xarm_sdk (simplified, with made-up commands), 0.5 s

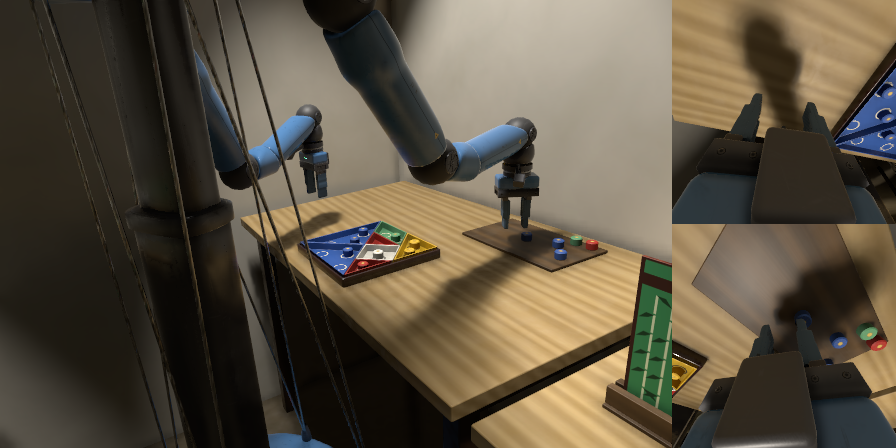R 586 -359 56, -1 1 -100, 46 -89 -1, 35. L 542 218 108, 0 0 -100, -43 -90 0, 60. Base. Camera -586 -640 485, 77 55 -33, 55 -83 -9
right.set_servo_cartesian([585.5, -358.8, 56.2, -179.3, 0.3, 27.3])
right.set_gripper_position(319)
left.set_servo_cartesian([541.8, 218.4, 108.3, -179.9, -0.1, -25.2])
left.set_gripper_position(544)
base.move(0.0, 0.0, 0.0)

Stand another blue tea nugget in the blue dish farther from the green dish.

right.set_servo_cartesian([603.6, -382.7, 55.2, -180.0, 0.0, 26.8])
left.set_servo_cartesian([541.5, 218.6, 108.4, -179.9, -0.1, -25.2])
